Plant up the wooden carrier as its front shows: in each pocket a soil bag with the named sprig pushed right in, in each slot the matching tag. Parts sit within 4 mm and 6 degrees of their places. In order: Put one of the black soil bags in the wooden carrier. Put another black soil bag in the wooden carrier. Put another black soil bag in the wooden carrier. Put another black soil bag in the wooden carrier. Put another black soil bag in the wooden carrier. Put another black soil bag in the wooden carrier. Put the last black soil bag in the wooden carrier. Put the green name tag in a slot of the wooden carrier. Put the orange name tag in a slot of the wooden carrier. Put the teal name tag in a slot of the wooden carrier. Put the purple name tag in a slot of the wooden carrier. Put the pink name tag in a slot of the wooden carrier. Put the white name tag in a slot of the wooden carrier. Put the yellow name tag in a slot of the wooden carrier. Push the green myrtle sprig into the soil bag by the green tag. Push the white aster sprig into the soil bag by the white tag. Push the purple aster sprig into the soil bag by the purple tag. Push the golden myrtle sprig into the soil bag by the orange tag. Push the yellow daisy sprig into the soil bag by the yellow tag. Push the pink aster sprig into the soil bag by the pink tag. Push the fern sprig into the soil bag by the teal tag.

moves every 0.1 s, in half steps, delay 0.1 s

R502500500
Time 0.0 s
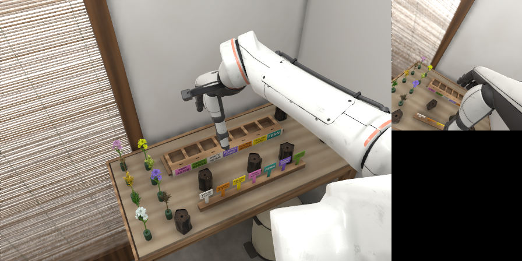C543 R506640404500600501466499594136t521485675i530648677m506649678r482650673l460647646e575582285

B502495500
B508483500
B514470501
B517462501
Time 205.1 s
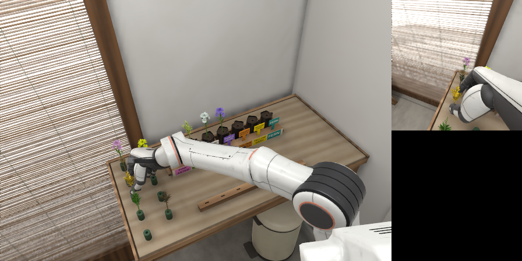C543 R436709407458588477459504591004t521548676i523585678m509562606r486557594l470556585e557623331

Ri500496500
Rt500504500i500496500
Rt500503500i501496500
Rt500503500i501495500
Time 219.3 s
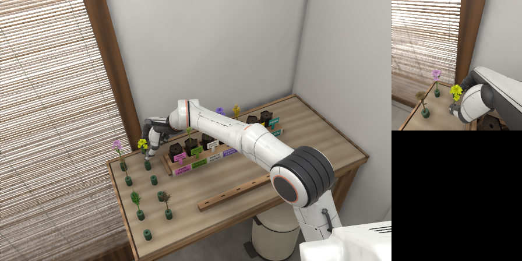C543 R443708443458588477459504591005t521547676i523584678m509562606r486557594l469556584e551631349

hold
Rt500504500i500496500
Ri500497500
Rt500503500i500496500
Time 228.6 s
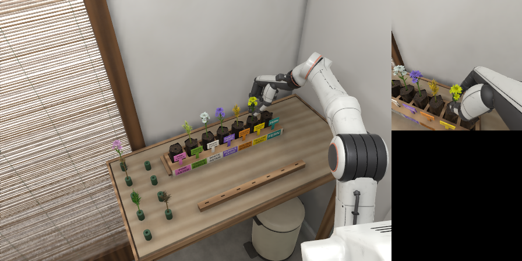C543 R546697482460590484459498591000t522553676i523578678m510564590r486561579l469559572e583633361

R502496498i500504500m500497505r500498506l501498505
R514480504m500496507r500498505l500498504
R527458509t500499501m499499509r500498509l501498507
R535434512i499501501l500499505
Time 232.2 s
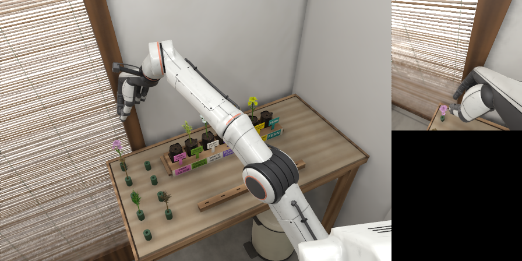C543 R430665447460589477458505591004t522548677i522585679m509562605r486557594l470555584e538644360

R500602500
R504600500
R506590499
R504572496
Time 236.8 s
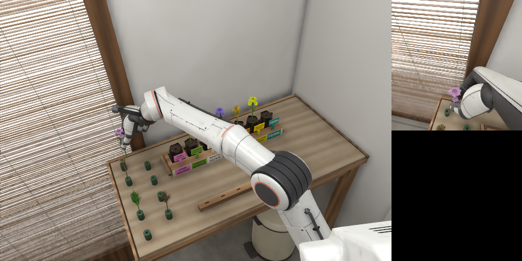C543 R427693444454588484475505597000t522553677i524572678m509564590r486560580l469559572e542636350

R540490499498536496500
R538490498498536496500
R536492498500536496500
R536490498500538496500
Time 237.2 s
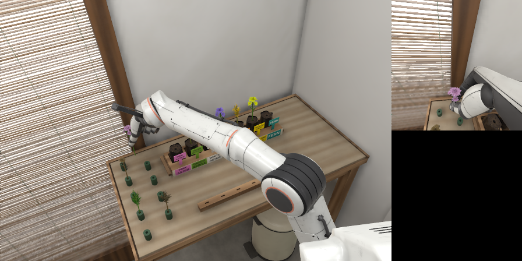C543 R435691444452588495502506600000t522553677i524572678m509564589r485561579l469559572e546631343

R534492498498538498500
R532490498498536498500
R532492498498536496500
R532492498498536496500
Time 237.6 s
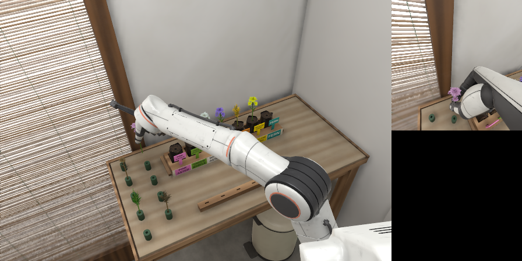C543 R442689445453588508529507596000t522553677i524572678m509564589r485561579l469559572e547629340

R532492498498538496500
R532492500498536496500
R530492497498536498500
R532492498498536498500
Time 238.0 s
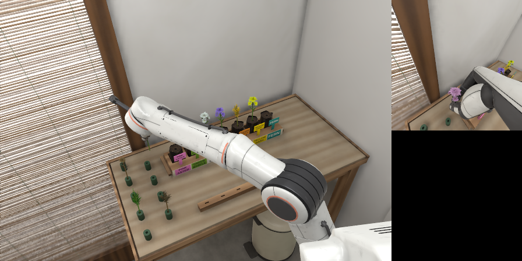C543 R449687445458589519554507584000t522553677i524572678m509564589r485561579l469559572e544630339

R532492500498536496500
R532492500498538496500
R532492498498538498500
R534492498498536498500
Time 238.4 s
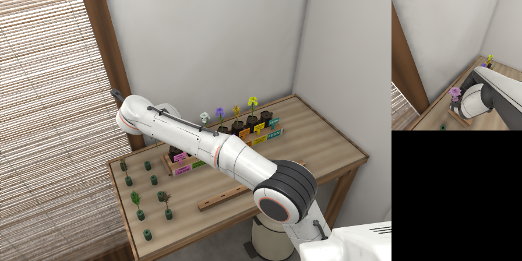C543 R456685446466589529574507566000t522553677i524572678m509564589r485561579l469559572e540632341

R536492500498536496500
R538492502498538496500
R540494503498538498500
R542496501498534498500
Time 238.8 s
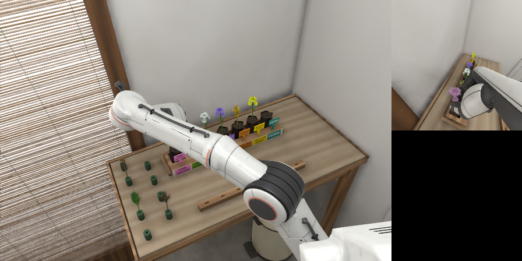C543 R464683446476590537590506544000t522553677i524572678m509564589r485561579l469559572e536636344

R536506500498526498500
R526514501498516498500
R516514500498508498500
hold
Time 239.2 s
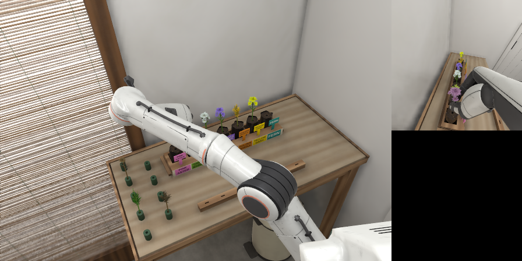C543 R472684447484590540596506526000t522553677i524572678m509564589r485561579l469559572e534639347

hold
hold
R502500500
R500504498
R500508496
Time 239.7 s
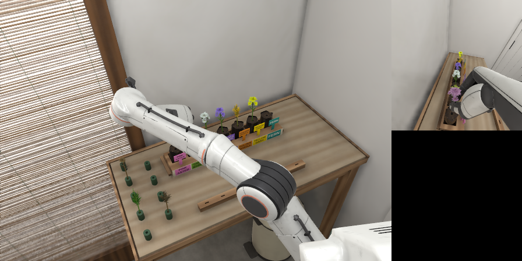C543 R472685447485591540597506524000t522553677i524572678m509564589r485561579l469559572e533639347

R500508496
R500506496
R498508496
R500510498
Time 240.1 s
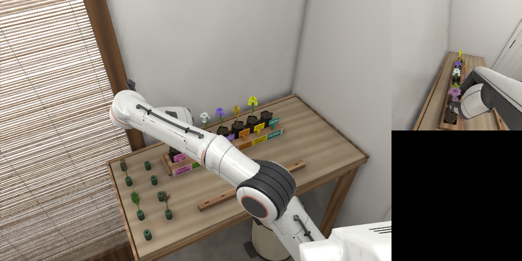C543 R472687446485591539597506524000t522553677i524572678m509564589r485561579l469559572e533639347

R502510498
R502508498
R502508498
R502510498
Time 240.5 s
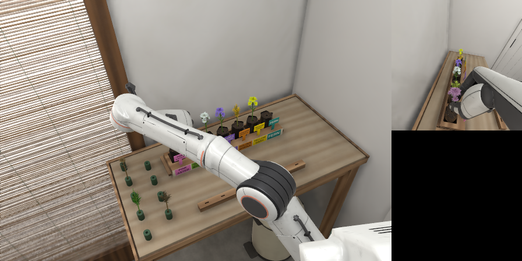C543 R471690446485591540597506524000t522553677i524572678m509564589r485561579l469559572e533639347

R504510498
R504508498
R502508498
R502508498
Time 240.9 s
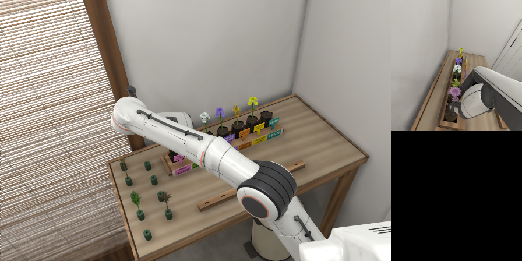C543 R472692446485591540597506524000t522553677i524572678m509564589r485561579l469559572e534639346

R502510498
R504510498
R502510498
R502508500
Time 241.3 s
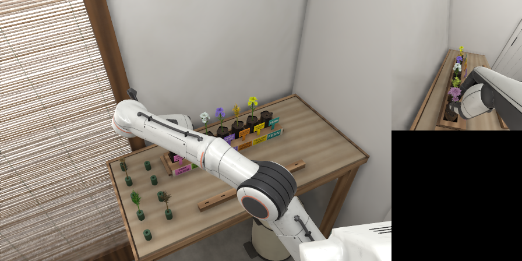C543 R472695446485591539597506524000t522553677i524572678m509564589r485561579l469559572e534639346

R502508500
R504510498
R504510498
R502506498
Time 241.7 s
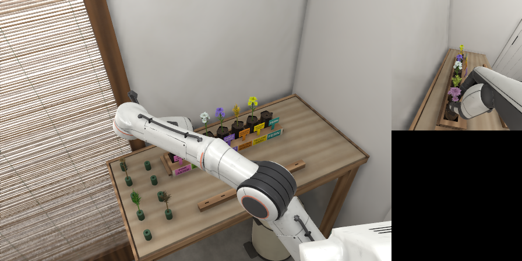C543 R472697446485591539597506524000t522553677i524572678m509564589r485561579l469559572e534639346

R502498498
hold
hold
hold
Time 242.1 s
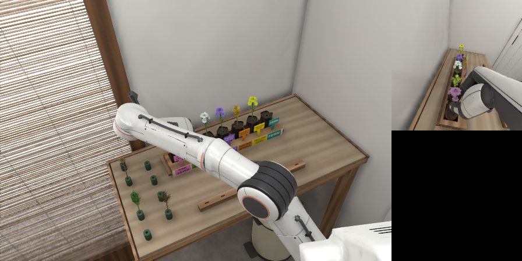C543 R472697446485591540597506524000t522553677i524572678m509564589r485561579l469559572e534639346

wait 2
Rt501507498i500499500
Rt500501500i500500501
Rt500499500i500501500
Rt500498500
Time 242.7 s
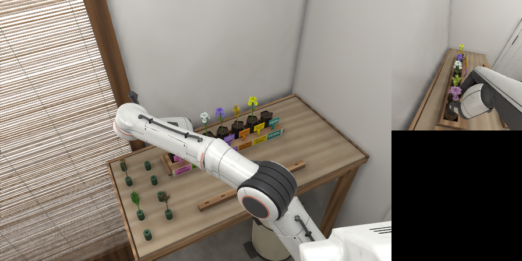C543 R472697446485591539597506524000t522553677i524574678m509564589r485561579l469559572e534639346

Rt500497500i500501501
Rt500497500i499502501
Rt500494500i499509501m500500503r500499502l500499502
Rt500497500i499508500m500500506r500497509l501497508
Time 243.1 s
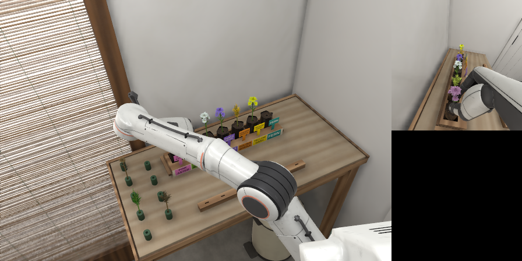C543 R472698446485591539597506524000t522549677i523577679m509564589r485561579l469559572e534639346

Rt500500499m500497511r500498506l501498505
Rt500504499i500503498m500496508r501496506l502497505
Rm500500505r501497505l501498504
Rm500500503
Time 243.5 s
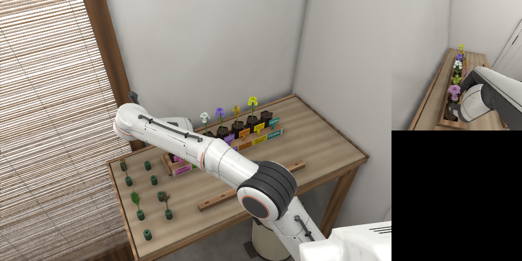C543 R472698446485591539597506524001t522549676i523582678m509561600r486556588l470555580e534639346

R505488493m500500503r500500503l500500503
R508468479m499500503r499501502
R512450463500498500500m499500503l500501502
R511446453500494500500m500500502r500501502
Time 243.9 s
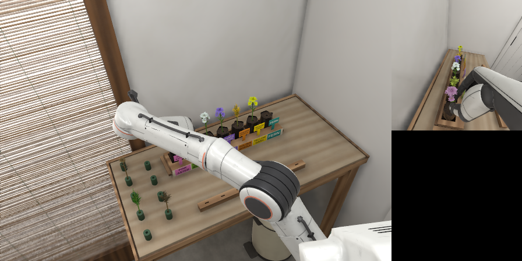C543 R472693443484591540597506525001t522550676i523583678m509562604r486556593l470555583e535637345

R505460454500484500500r500501501
R498482466500474500500
R493500475500466498500
R490504479500462498500
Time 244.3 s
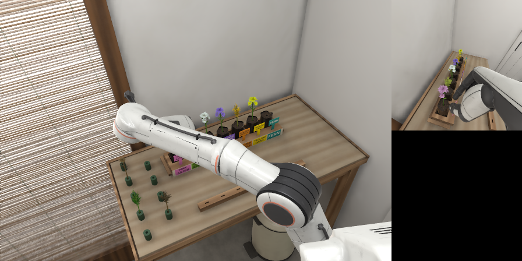C543 R472687435479590537592505539001t522550676i523583678m509562605r486557594l470556584e542630337

R490504479500462500500t499498500i499503500
R490504481500464500500
R492506481502464500500t500498500
R492506483502462500500i500501500
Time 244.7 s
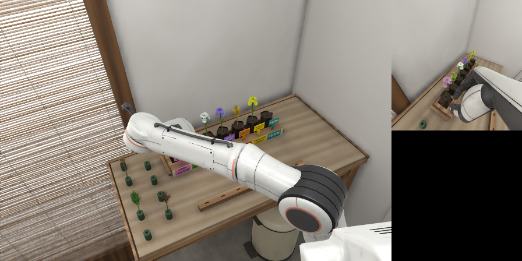C543 R469689430471591530578504563004t521548676i522585678m509562606r486557594l470556584e551625331

R492504483500462500500
R492504485500462500500
R491504487500462500500
R493504487502462500500
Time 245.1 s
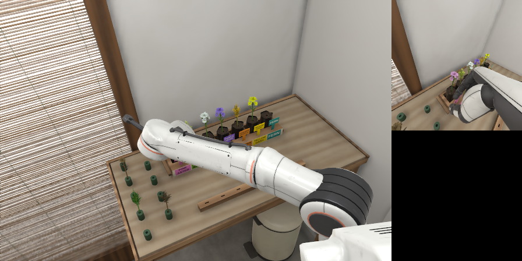C543 R466690427464591522557503582004t521548676i522585678m509562606r486557594l470556584e559622326

R493502487502462502500
R493502487500464502500
R493502489500464500500
R491504489502464500500
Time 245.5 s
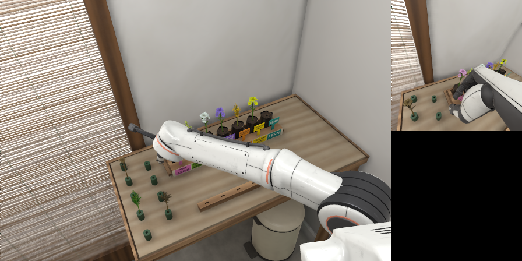C543 R463692423460591511532503595004t521548676i522585678m509562606r486557594l470556584e565620323

R491504489502462500500
R491504489500462500500
R491504489500462502500
R491504489500462502500
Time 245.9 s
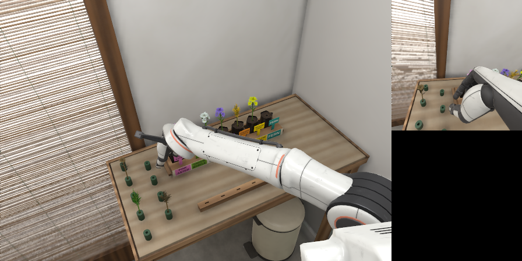C543 R461693420459591500504502600004t521548676i522585678m509562606r486557594l470556584e569619321

R491504489500462500500
R491504489502464500500
R489504489502464502500
R489504489500462502500
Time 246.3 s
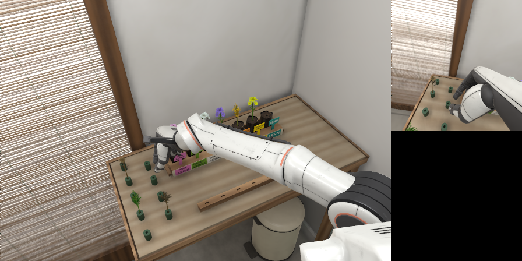C543 R458695417461591490477500597004t521548676i522585678m509562606r486557594l470556584e570619322

R489504489500462500500
R489504487500462500500
R487502486500462502500
R487504486500462502500
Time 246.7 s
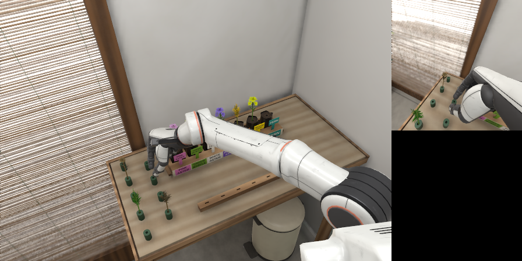C543 R456696414466592480450500587004t521548676i522585678m509562606r486557594l470556584e568620325

R487504486500462500500
R485504486500462500500
R486504484498462502500
R486506482498462502500
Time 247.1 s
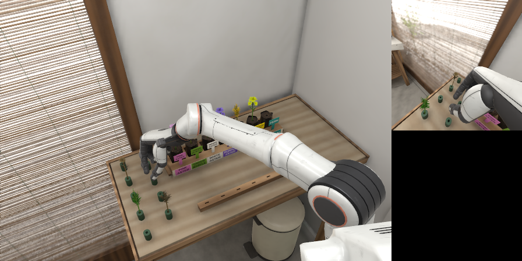C543 R453698410474592472428500569004t521548676i522585678m509562606r486557594l470556584e564621330

R486506482500462500500
R484506482500462500500
R484508480500464500500
R484510478498464502500
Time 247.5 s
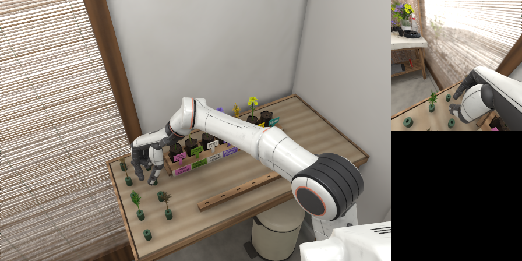C543 R449699406483593467411501546004t521548676i522585678m509562606r486557594l470556584e559624337

R485510476498468502500
R487514474500478500500
R493514477500490500500
R499506488
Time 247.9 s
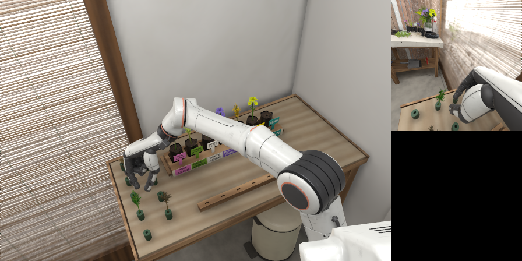C543 R446703401491593464404501528004t521548676i522585678m509562606r486557594l470556584e553628343

hold
hold
R502498498
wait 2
R502498498
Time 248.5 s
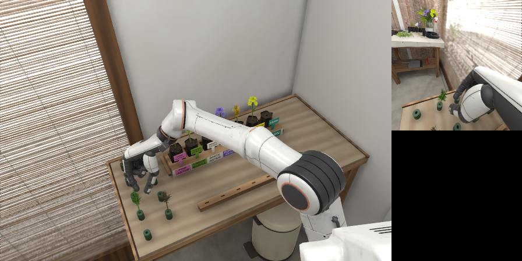C543 R446703400490593464404501528004t521548676i522585678m509562606r486557594l470556584e553628342

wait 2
R498508484500498500500
R496522467
R493530459
R493528459
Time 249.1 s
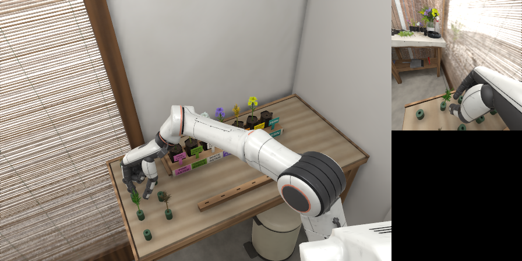C543 R445707396491593464404501527004t521548676i522585678m509562606r486557594l470556584e553627341

R494524465
R497518475
R500508486
hold
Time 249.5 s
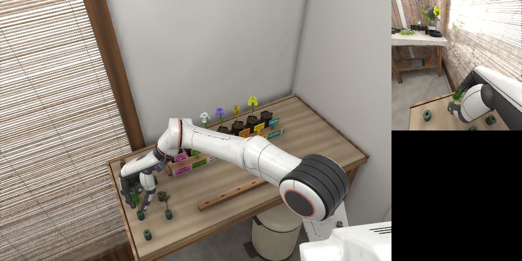C543 R443712389491593464404501527004t521548676i522585678m509562606r486557594l470556584e553626339

hold
Rt500502500i500498500
Rt500504500i500496500
hold
Rt500503500i501496500
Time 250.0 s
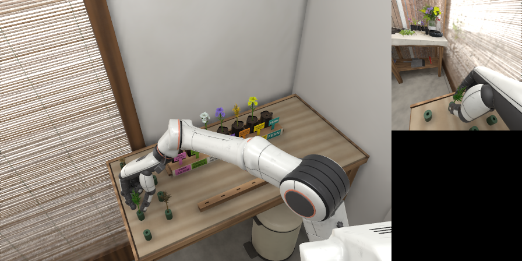C543 R443712389491593464404501527002t522550676i522583678m509562606r486557594l470556584e553626338

Rt500503500i501496500
Rt500503500i501496500
Rt500503500i500496500
Rt500503500i500496500
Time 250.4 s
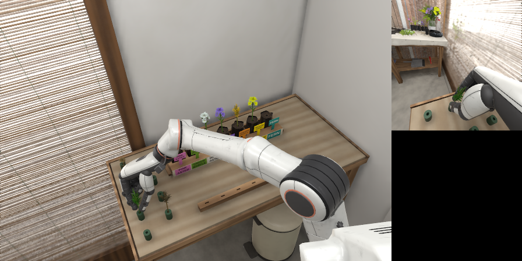C543 R443712389491593464404501527000t522554676i524578678m509562606r486557594l470556584e553626338

Rt500499500i500499500
Rt500503499i501497499m500500499r500500499l501500499
Rt500508497i501493497m500499495r500500496l501500496
Ri501493497r500500496
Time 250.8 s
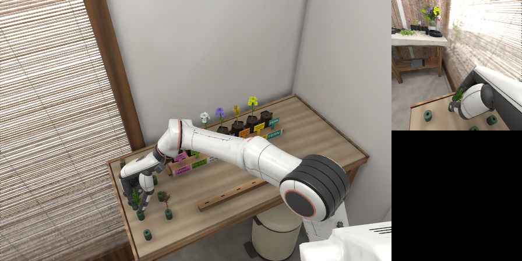C543 R443712389491593464404501527000t522554676i524576678m509562605r486557593l470556584e553626338

Rt501508498i501493498m500500495r500500496l501501496
Rt501505499i501495499m500500495r500500496l501501496
Rt500502499i500497499r500501496
Rt500503499m500501496r500501497l500501497
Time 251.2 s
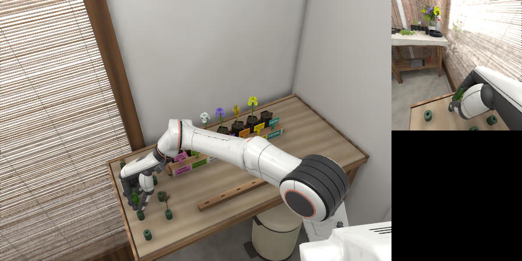C543 R443712389491593464404501527000t521555676i524576678m509561598r486557588l470557579e553626338

Rm500501498r500502498l500501499
R502494500
R502472500
R504448502
